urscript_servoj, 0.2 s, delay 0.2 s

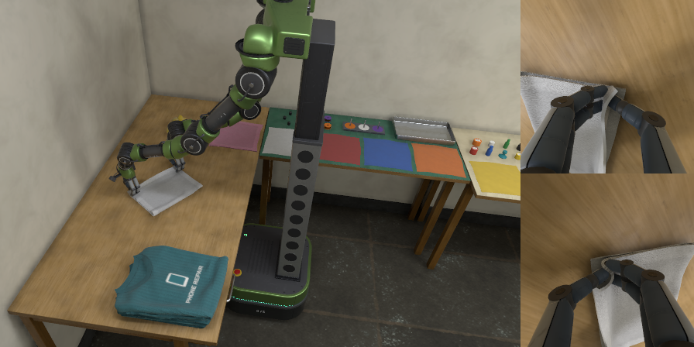R joints -27 9 74 -26 -70 -112, 486 -38 790, -17 13 -98, -80 56 21, 0, tips 0 -6 142, 12 6 144, -12 8 145. L joints -5 31 41 18 -48 141, 637 160 788, -17 12 -98, 80 -56 -21, 0, tips 0 6 142, 12 -8 145, -12 -7 144. Torso joints 728. Base. Camera -77 1452 2113, 8 -75 -65, -99 -14 5
servoj([-0.4662, 0.1557, 1.2867, -0.4505, -1.2237, -1.9473]) # right
rq_move(255) # right
set_thumb([0.000, -0.006, 0.142]) # right
set_index([0.012, 0.006, 0.144]) # right
set_middle([-0.012, 0.008, 0.145]) # right
servoj([-0.0907, 0.5394, 0.7080, 0.3144, -0.8364, 2.4547]) # left
rq_move(255) # left
set_thumb([0.000, 0.006, 0.142]) # left
set_index([0.012, -0.008, 0.145]) # left
set_middle([-0.012, -0.007, 0.144]) # left
set_torso([0.728])
set_base([0.000, 0.000, 0.0000])

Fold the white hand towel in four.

servoj([-0.4754, 0.1495, 1.2897, -0.4900, -1.2137, -1.9246]) # right
set_thumb([0.000, -0.005, 0.142]) # right
set_index([0.012, 0.007, 0.144]) # right
set_middle([-0.012, 0.006, 0.144]) # right
servoj([-0.0851, 0.5172, 0.7424, 0.3451, -0.8188, 2.4311]) # left
rq_move(244) # left
set_thumb([0.000, 0.013, 0.145]) # left
set_index([0.012, -0.013, 0.146]) # left
set_middle([-0.012, -0.013, 0.146]) # left
set_base([0.000, 0.000, -0.0002])
